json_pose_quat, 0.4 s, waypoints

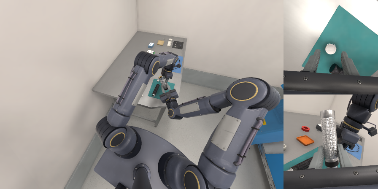R 498 82 137, 82 57 -9, 54 -69 48, 29. L 626 109 54, 0 0 -100, -80 -60 0, 46. Camera 37 33 677, 49 25 -83, 46 -89 0
{"right": {"position": [0.498, 0.082, 0.137], "rotation": [0.036, -0.625, -0.390, -0.675], "gripper": 0.029}, "left": {"position": [0.626, 0.109, 0.054], "rotation": [0.001, -0.896, 0.445, 0.000], "gripper": 0.046}}

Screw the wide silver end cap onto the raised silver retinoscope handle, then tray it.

{"right": {"gripper": 0.018}, "left": {"position": [0.626, 0.110, 0.019]}}
